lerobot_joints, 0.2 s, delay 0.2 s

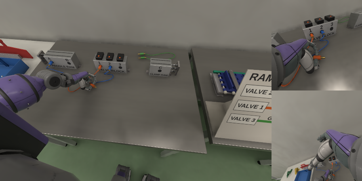R joints 97 26 -45 136 -129 75 -47, 355 102 573, 1 97 -23, 100 -1 -1, 96, tips 15 -12 123, 21 106 124, 4 106 125, -13 107 122. L joints 6 64 -17 96 70 -27 22, 413 355 16, 4 -40 -92, -99 -14 1, 0, tips 15 -36 106, 25 -57 107, 7 -44 63, -10 -42 56. Torso joints 503. Base. Head 16 57. Camera 111 19 564, 52 15 -84, 28 -96 0
{"right_j1.pos": 97.0, "right_j2.pos": 26.1, "right_j3.pos": -44.6, "right_j4.pos": 136.0, "right_j5.pos": -128.7, "right_j6.pos": 74.7, "right_j7.pos": -47.1, "right_grip.pos": 100, "right_thumb_x.pos": 15.0, "right_thumb_y.pos": -12.0, "right_thumb_z.pos": 123.1, "right_index_x.pos": 21.1, "right_index_y.pos": 105.6, "right_index_z.pos": 124.2, "right_middle_x.pos": 4.0, "right_middle_y.pos": 106.3, "right_middle_z.pos": 125.3, "right_ring_x.pos": -12.5, "right_ring_y.pos": 106.7, "right_ring_z.pos": 121.6, "left_j1.pos": 6.3, "left_j2.pos": 63.9, "left_j3.pos": -16.8, "left_j4.pos": 95.8, "left_j5.pos": 70.1, "left_j6.pos": -26.9, "left_j7.pos": 22.0, "left_grip.pos": 0, "left_thumb_x.pos": 15.2, "left_thumb_y.pos": -35.6, "left_thumb_z.pos": 106.0, "left_index_x.pos": 25.2, "left_index_y.pos": -57.2, "left_index_z.pos": 106.8, "left_middle_x.pos": 6.5, "left_middle_y.pos": -44.3, "left_middle_z.pos": 63.2, "left_ring_x.pos": -9.9, "left_ring_y.pos": -42.3, "left_ring_z.pos": 56.5, "t1.pos": 503.2, "forward.pos": 0.0, "left.pos": 0.0, "turn_left.pos": 0.0, "pan.pos": 16.0, "tilt.pos": 56.9}

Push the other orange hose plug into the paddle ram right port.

{"right_j1.pos": 97.0, "right_j2.pos": 26.1, "right_j3.pos": -44.6, "right_j4.pos": 136.0, "right_j5.pos": -128.7, "right_j6.pos": 74.8, "right_j7.pos": -47.1, "right_grip.pos": 100, "right_thumb_x.pos": 14.9, "right_thumb_y.pos": -12.0, "right_thumb_z.pos": 123.1, "right_index_x.pos": 21.1, "right_index_y.pos": 105.6, "right_index_z.pos": 124.3, "right_middle_x.pos": 3.9, "right_middle_y.pos": 106.3, "right_middle_z.pos": 125.3, "right_ring_x.pos": -12.6, "right_ring_y.pos": 106.7, "right_ring_z.pos": 121.6, "left_j1.pos": 1.1, "left_j2.pos": 61.8, "left_j3.pos": -6.9, "left_j4.pos": 96.3, "left_j5.pos": 55.6, "left_j6.pos": -31.3, "left_j7.pos": 45.8, "left_grip.pos": 0, "left_thumb_x.pos": 18.6, "left_thumb_y.pos": -47.7, "left_thumb_z.pos": 98.8, "left_index_x.pos": 21.2, "left_index_y.pos": -46.1, "left_index_z.pos": 100.2, "left_middle_x.pos": 6.6, "left_middle_y.pos": -44.5, "left_middle_z.pos": 63.2, "left_ring_x.pos": -9.9, "left_ring_y.pos": -42.5, "left_ring_z.pos": 56.3, "t1.pos": 503.2, "forward.pos": 0.0, "left.pos": 0.0, "turn_left.pos": 0.0, "pan.pos": 16.1, "tilt.pos": 56.9}
